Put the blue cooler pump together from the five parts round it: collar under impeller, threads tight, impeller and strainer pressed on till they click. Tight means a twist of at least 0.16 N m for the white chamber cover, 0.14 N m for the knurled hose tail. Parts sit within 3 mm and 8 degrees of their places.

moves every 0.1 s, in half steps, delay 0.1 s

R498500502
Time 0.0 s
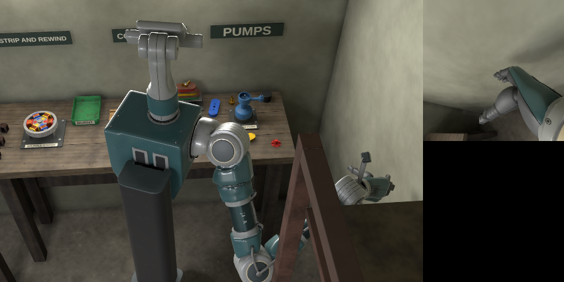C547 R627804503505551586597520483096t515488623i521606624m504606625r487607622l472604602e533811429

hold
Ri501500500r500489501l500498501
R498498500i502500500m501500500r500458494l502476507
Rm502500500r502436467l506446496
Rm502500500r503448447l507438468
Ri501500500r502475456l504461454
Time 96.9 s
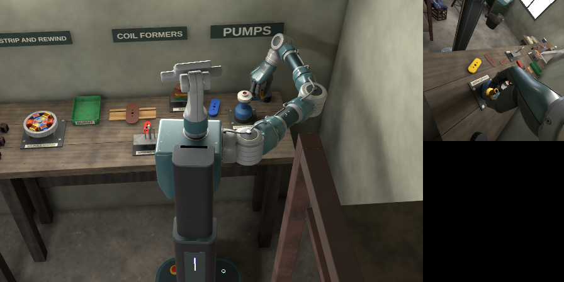C547 R557855652499600500422499438022t515527624i524565626m506564625r490540566l479539560e593808592

Rt500501500i500497499m500499500
R498500498t501509498i499494498m500497498r500501499l500500499
R500500498500506498500t501517496i499490498m500494497r500500497l501500497
R500500498500528498500t501515496i499492498
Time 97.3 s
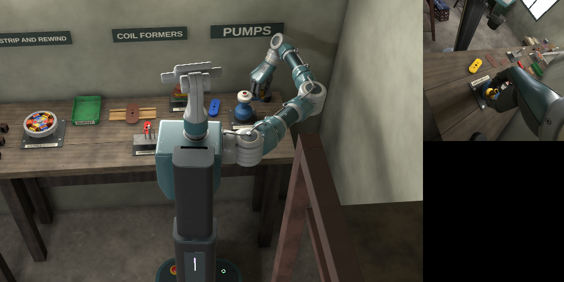C547 R557855652500600500421500438020t515528624i524564626m506563625r490540566l479539559e593808592

R498500498500554500500i499491498m500493498r500500497
R498500498502584500500t503516495i498490497m499492497r500500497l501500497
R498502498502606498500t503517495i498489497e564498418
R499502496500616498500t504519494i498489496m499492496r500500497
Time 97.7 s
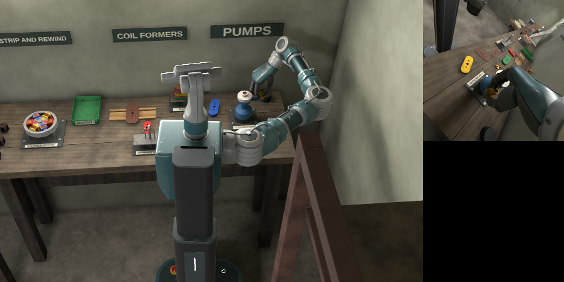C547 R558855652501600500402501480018t514530624i524563626m506562625r491540562l480539556e603808580

R498502498500616500500t504519494i498488496m500491496r499500497l500500498
R498502498502606500500l500500498
R499500496502596500500r500501497
R497500495502590500500r500501498l500501498
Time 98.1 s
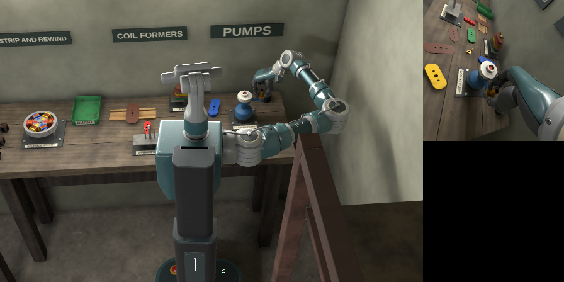C547 R558855652500600500417501556017t514530624i525562625m506562625r490540559l479539553e612807565

R496502497500588498500
R496502497500586498500e505488485
R496502497500586498500t505520494r500501499l500501499
R496500497500588498500
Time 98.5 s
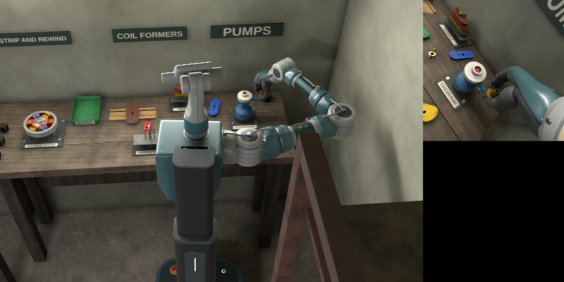C547 R558855652500600500458500591017t514530624i525562625m506562625r490541557l479540552e613805561

R496500497500592498500
R496502497500602498500r499502499l500501500
R496500497500612498500
R496500497500616498500
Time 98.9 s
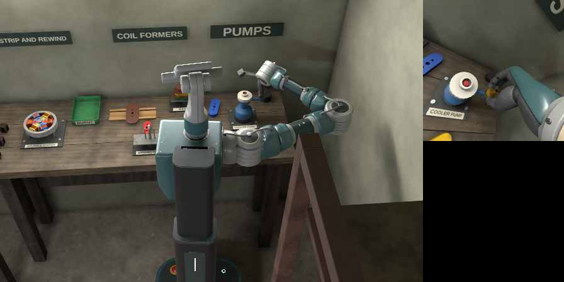C547 R558855652499600500524500597017t515530624i525562626m506562625r490542556l478541551e611805568

R496500499500614498500
R496500499501600496500
R494500499499578496500
R496498499498544498500
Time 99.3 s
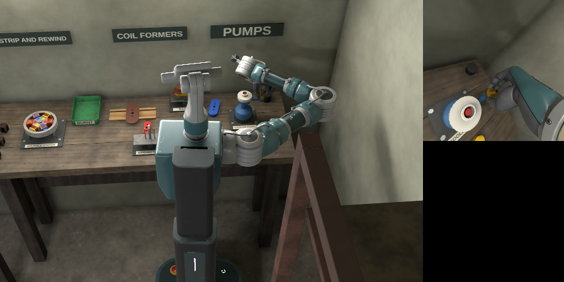C547 R558855651500600501589500546017t514530624i525562626m506562625r490543556l478542551e598807588

hold
R496498497500504500500
hold
hold
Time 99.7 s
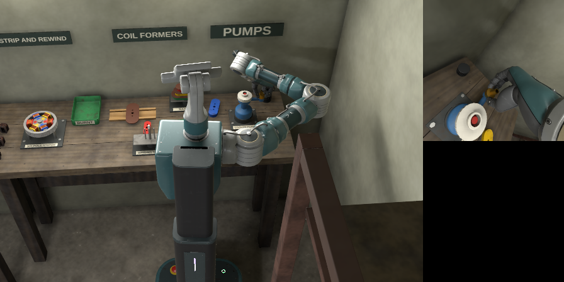C547 R558855651500600500594500533017t514530624i525562626m506562625r490543556l478542551e596807589

Rt504515495i498491497m500493497
R496498499500498498500t501505499i499497499m500498499
R496498499500496498500t500499500i500501500m500501500
R496498499500492500500t500499500i500501500m500501500
R498500500500474500500t500498500i500502500m500502500
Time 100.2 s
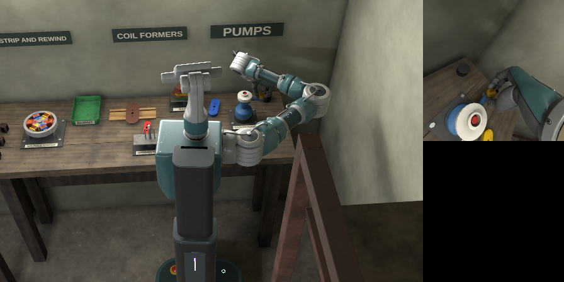C547 R558855651500600500594500535020t514529624i525564626m506563625r490543556l478542551e597807589

R498500500500448500500t500498500i500502500m500502500
R498500498500420500500t501494500i500506500m500506500r500499501l500499501
R498498498500400500500i499506500m500507500r500499502l501498503
R501498496500390500500t501496500m500505500r500498506l501498505
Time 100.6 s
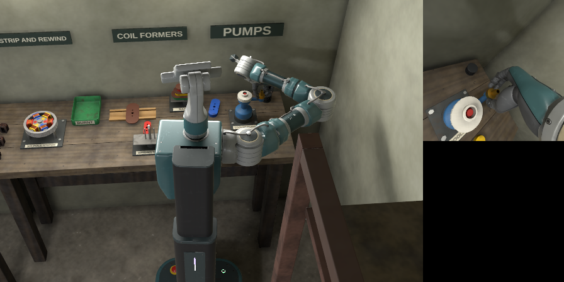C547 R557855652500600500570500571028t514525624i525568626m506568625r490542556l478541552e605807578

R499498496500388502500t500499500r500499504
R498498498500396502500r500498504
R498498500500402500500r500498503l500500502
R498500500500408500500r500499503
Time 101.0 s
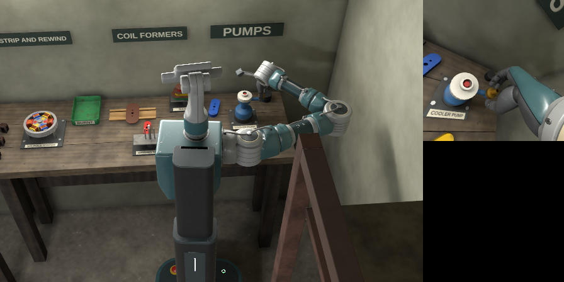C547 R558855651501600499501501600034t515522624i524571626m506571625r490540562l479539556e612808564

R500498500502414502500l500500502
R500498500501416504500r500500502
R498498500500416502500r500500502l500500502
R496500499500414500500r500501502
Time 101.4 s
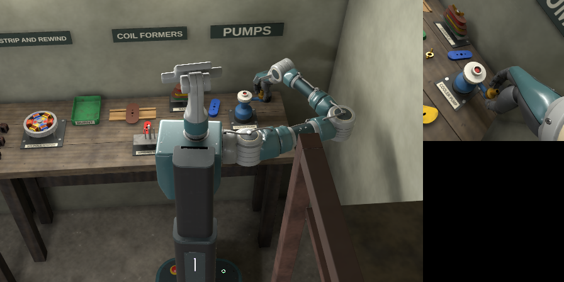C547 R558855652500600500448500586034t515522624i524571626m506571625r490539564l478539558e613808562

R496498497500410500500l501500501
R498498498500400500500
R498498498500392502500e461472576
R496498499500388502500e449462586
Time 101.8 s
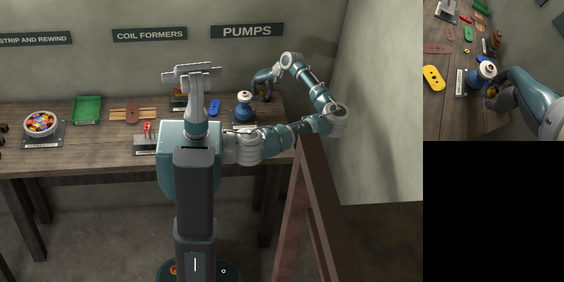C547 R558855652500600500404500527034t515522624i524571626m506571625r490540566l479539560e607809575

R498492500502394500500
R497498495500410500500
R497500495498434500500
R499500496498466498500m501501501
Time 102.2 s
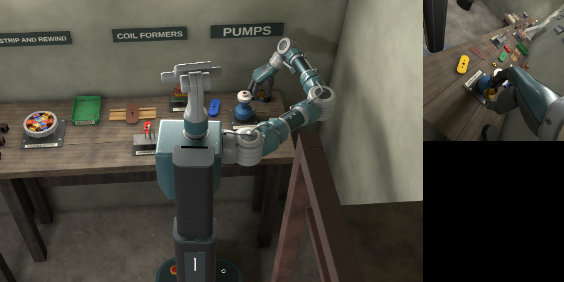C547 R558855652499600500407499464033t515522624i524571626m506570625r490540566l479539560e599807586

hold
hold
hold
hold
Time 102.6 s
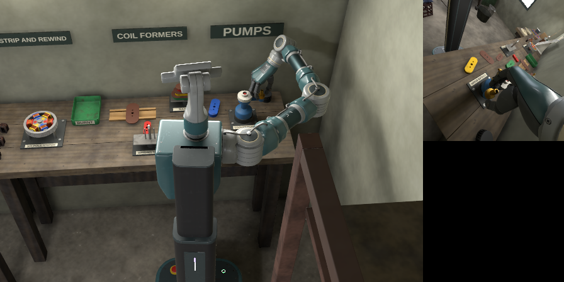C547 R558855652500600499413500451034t515522624i524571626m507571626r490540566l479539560e596807589

R498500500t500503500i500496500m500496500
Rt500505500i500494500m500494500
R498500498t500505500i500494500m500494500
Rt500505500i500493500m500494500
Rt500504500i500493500m500493500
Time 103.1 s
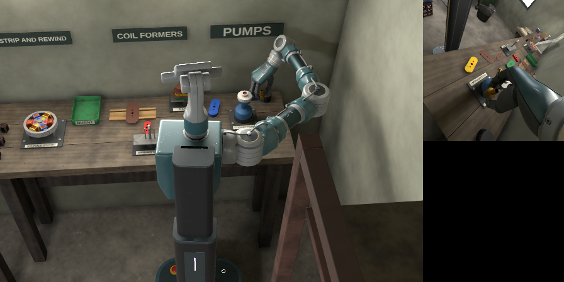C547 R558855652500600499413500451024t515527624i524566626m507566626r490540566l479539560e596807590

Rt500504500i500498499m500498499
Rt501508498i499495498m499495497r500500499
Rt502522493i498489496m499489495r500500497l500500498
Rt504533485i497482493m499482491
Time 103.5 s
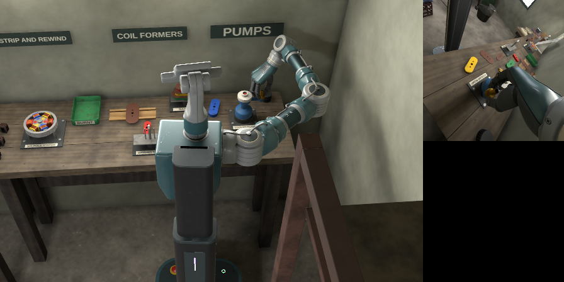C547 R558855652500600500413500451019t515530624i524563626m506564626r490540565l479539559e596807590

Rt504535484i497480493m499481491r500500497l501500497
R498498498502504500500t504535484m499480491r500500497
R498498498502526500500i496480492l501501498e518496481
R498498498500552500500r500500497l500500498
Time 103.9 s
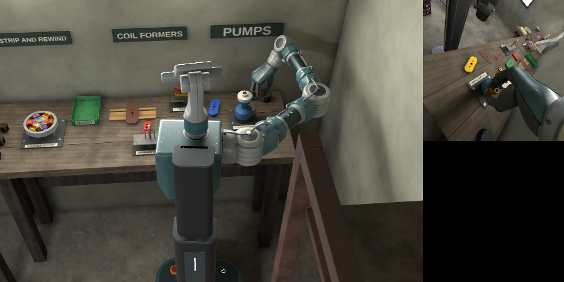C547 R558855652500600500410500457016t515531624i526561625m507563626r490540562l479540556e597807588

R498500498500578498500l500500498
R498500498500596498500t506535483r500500497l500500498e554496427
R498500498502606500500
R498500498502606500500t507535483i494482493m498480490r500501497l500501498
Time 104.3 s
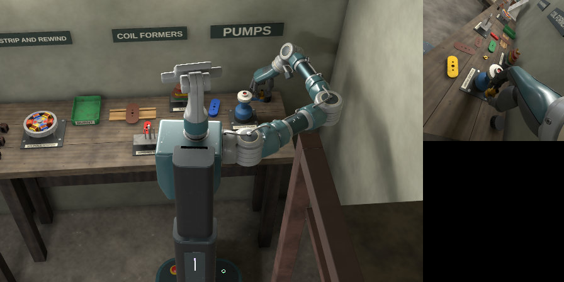C547 R558855652500600500402500520016t513531624i526561625m507563626r490540559l479540554e608806574

R498500498500600500500
R498500498500594498500
R498500500500590498500t507535484i497480492r500501499l500501499e515486462
R498500500500586500500
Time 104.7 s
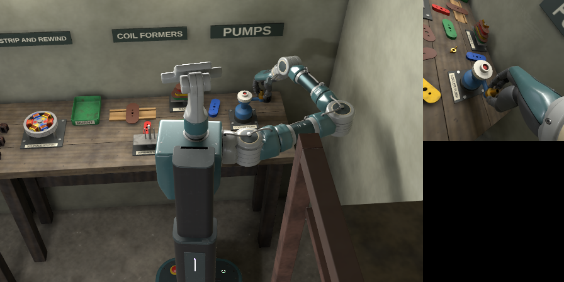C547 R558855651500600500437500578016t515531624i524562626m503561625r490541557l478541552e613804562

R500500500500584500500m502483492r499501499l500501499
R498500500500586498500
R498500500500590498500
R498500500500596498500m499482491r500502499e484518542
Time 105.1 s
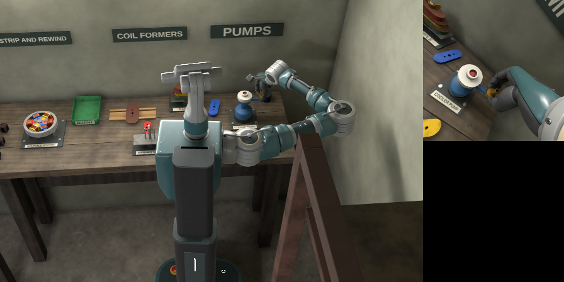C547 R558855651500600500485500599015t511532624i526561625m506563626r490542556l478542551e613803562

R500500500500602500500
R502500498500598500500t515534484m499480490
R504498499500584498500t518534484
R501498496500554498500t521534484
